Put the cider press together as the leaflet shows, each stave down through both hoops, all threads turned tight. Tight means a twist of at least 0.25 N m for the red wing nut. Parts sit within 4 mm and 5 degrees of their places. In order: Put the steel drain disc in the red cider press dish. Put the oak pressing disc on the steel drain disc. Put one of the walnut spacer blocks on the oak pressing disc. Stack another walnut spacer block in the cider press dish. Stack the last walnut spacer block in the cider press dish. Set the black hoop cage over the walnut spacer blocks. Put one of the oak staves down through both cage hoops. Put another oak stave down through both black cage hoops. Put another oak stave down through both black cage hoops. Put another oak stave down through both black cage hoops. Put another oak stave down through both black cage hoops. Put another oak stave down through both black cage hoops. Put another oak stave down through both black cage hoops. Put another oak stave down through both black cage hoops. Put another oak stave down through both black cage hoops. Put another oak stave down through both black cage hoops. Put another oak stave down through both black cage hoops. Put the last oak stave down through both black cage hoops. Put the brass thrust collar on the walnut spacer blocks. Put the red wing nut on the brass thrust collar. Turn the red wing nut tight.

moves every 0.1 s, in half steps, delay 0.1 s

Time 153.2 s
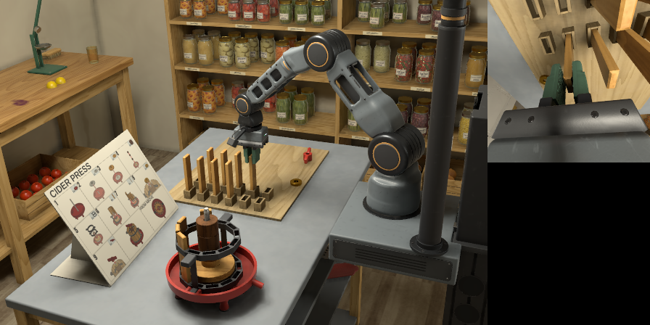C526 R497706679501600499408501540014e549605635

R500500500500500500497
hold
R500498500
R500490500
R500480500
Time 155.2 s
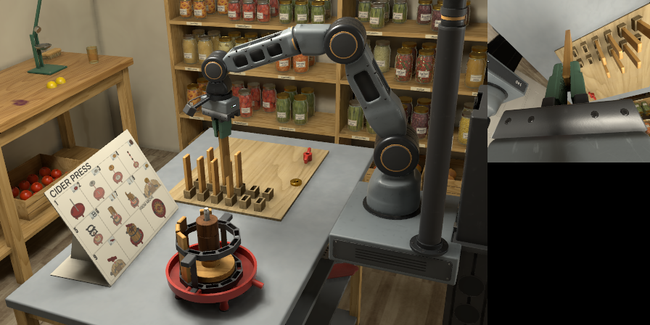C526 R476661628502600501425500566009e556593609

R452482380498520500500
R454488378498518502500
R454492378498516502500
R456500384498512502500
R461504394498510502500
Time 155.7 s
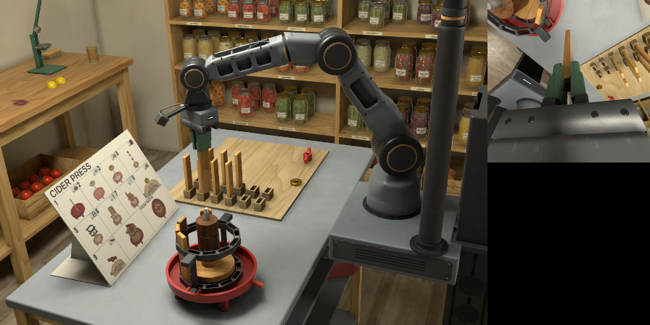C526 R464657597501600501437500578009e548597600

R472506421
R482506449498502500500
R491504478
R496502494
R500500500
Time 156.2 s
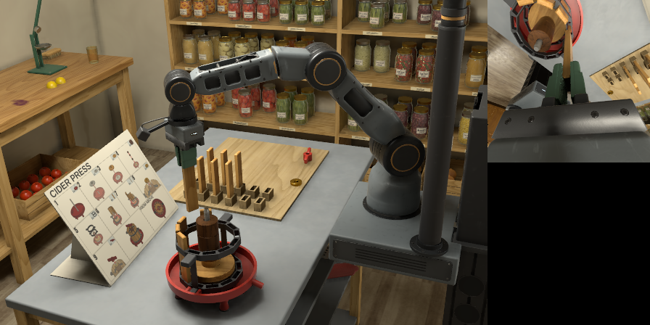C526 R457658579501600500441500581009e540603593

hold
hold
R500502502
R500508502
R498524502500502502500
R498540500
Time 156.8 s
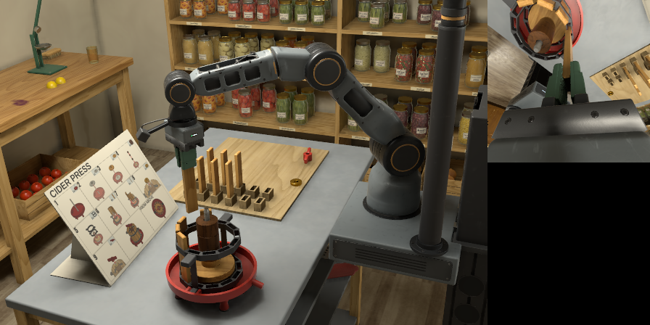C526 R457659579500600500441501581009e540603593

R500552500
R500556500
R500560500
R498562500
R498568500
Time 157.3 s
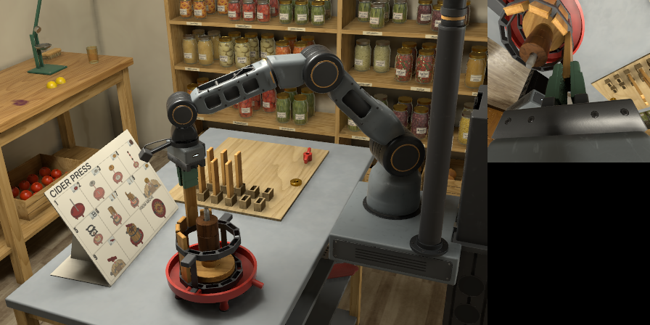C526 R456673579500600500442500581009e539604593

R500574500
R500574500
R500568500
R500558500
R500548500
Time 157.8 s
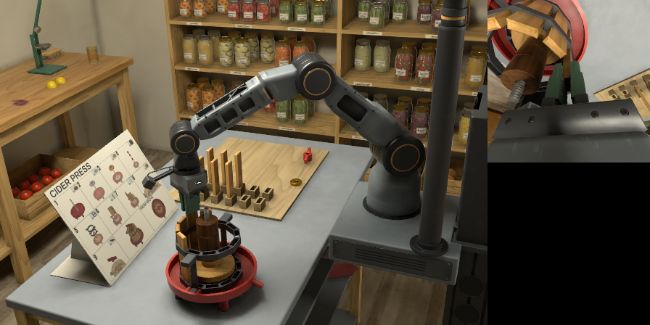C526 R456692579500600500442500581009e535608592

R500532500
R500520500
hold
hold
R498500500
hold
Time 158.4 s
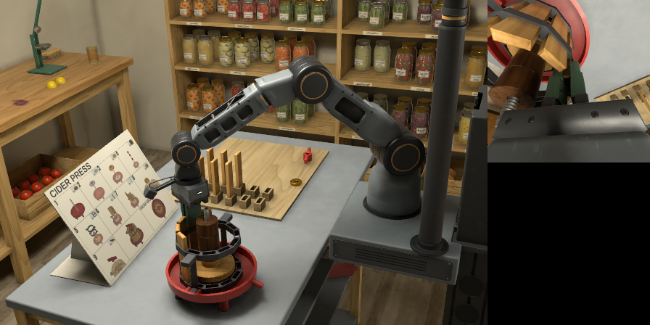C526 R456697579500600500442500581009e533611592

hold
hold
R500500500
hold
hold
hold
R500500500500500500509
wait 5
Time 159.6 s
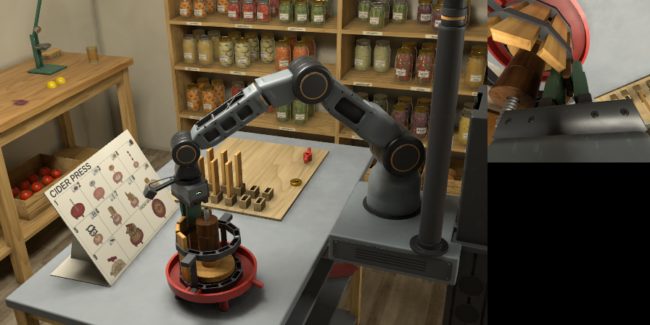C526 R456697579500600500442500581019e533611592

hold
R500496500
R500488500
R502468506
R505442518
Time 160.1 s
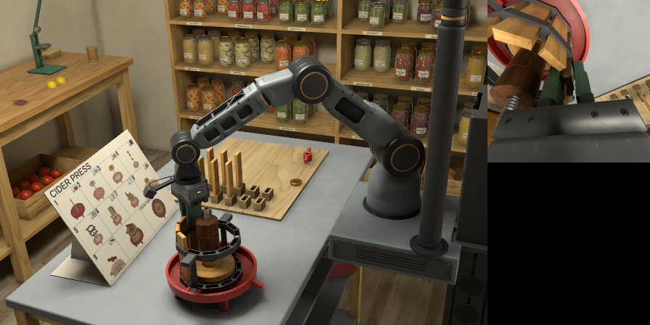C526 R456696579500600500442500581018e533610592

R510424542500496500500
R517420571500490500508
R523432597500484498500
R527448613502482498500
R528466623502478500500
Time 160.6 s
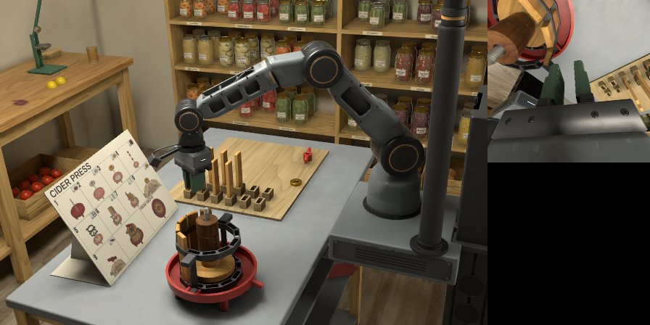C526 R460679593500600500437500577019e541602598

R532478631502476500500
R532492631502476498500
R530504631502474498500
R528518629500474500500
R528528627500476500500
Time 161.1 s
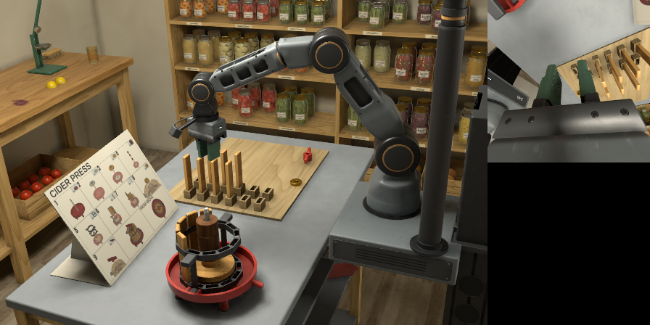C526 R468674626501600500422500562026e547598610

R530540625500476500500
R528550621500478500500
R525562609502480502500
R521572597502484502500
R518568573502488500500
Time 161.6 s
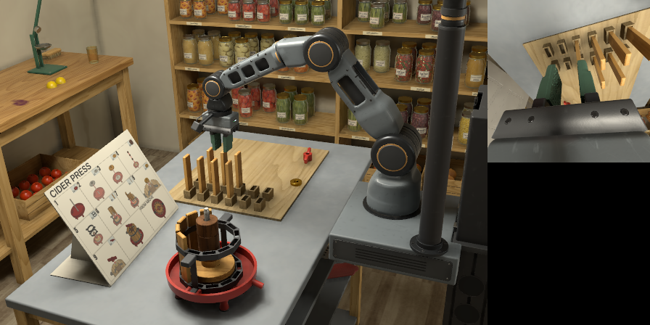C526 R476685657500600499411500545026e546601622

R510552548500494500500
R503530522
R500512508
R500502502502500500500
hold
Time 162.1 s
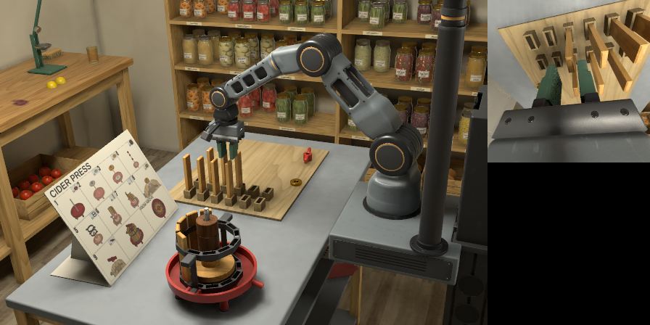C526 R478696668500600499408500540026e543607629

hold
R500504500
R500508500
R500518500
R498530502500498500500
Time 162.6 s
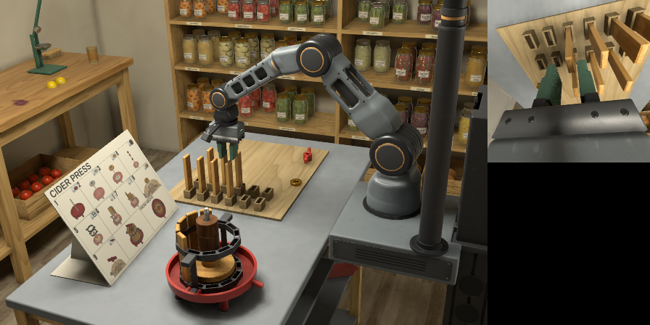C526 R478697668500600500408500540026e543607629

R498538502
R500538502
R500530500
R500518500500500500494
R500508500
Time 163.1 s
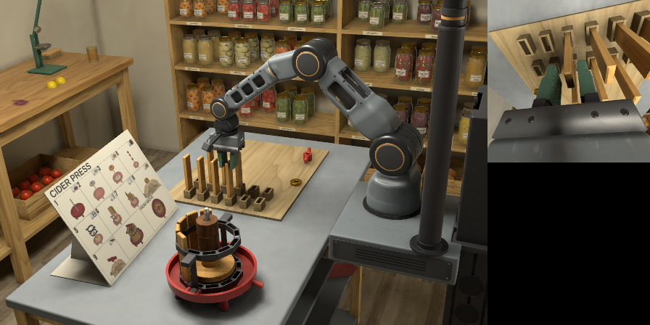C526 R478705668500600500408500539026e540610631

hold
hold
R500500500500500500494
hold
R500500500500500500495
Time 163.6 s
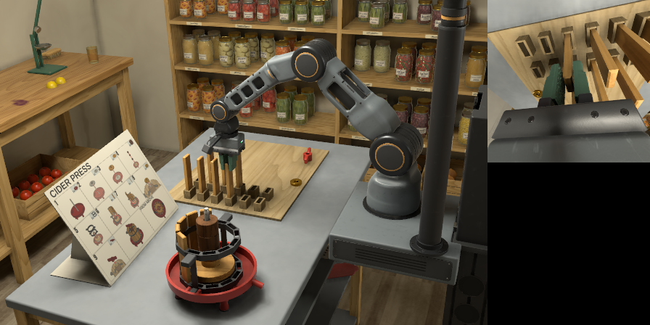C526 R478706668500600500408500539015e540611631

hold
R500500500500500500497
hold
hold
R500494500
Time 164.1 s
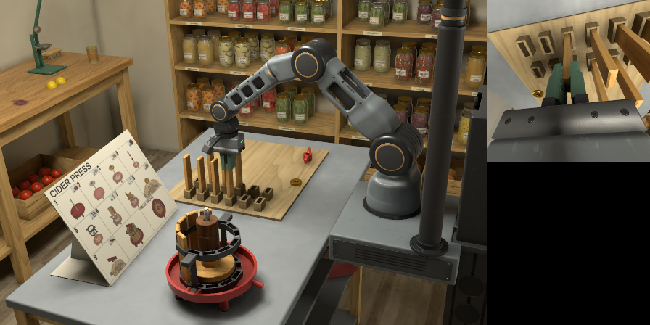C526 R478706668500600500408500539009e540611631

R500486500
R500466498
R500448496
R499428482500494500500
R498414460498486500500
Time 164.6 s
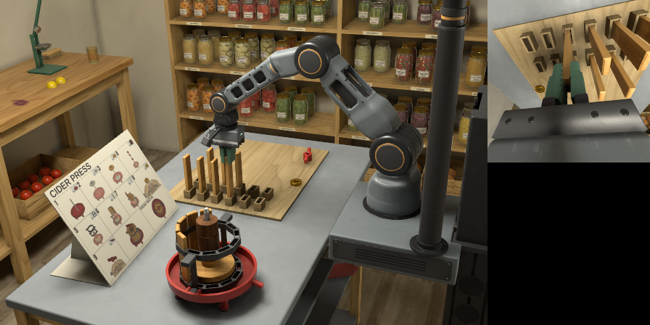C526 R478698668500600500408500539009e542608630

R499408432498470500500
R498412410496454500500
R497422394496440500500
R496432384494432498500
R498442378496426498500
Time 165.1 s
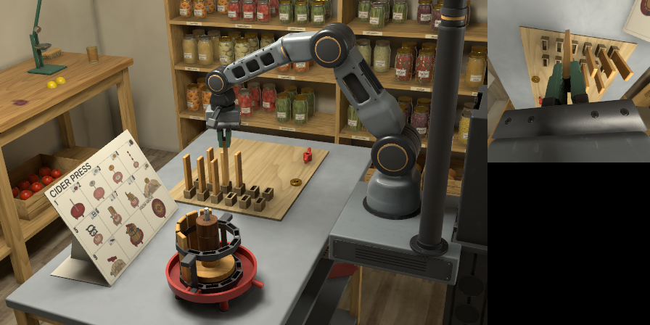C526 R477676647500600498400500502009e550598619

R498448374496420498500
R498456372498418500500
R496460370500420500500
R496466368502424502500
R496470368504426502500
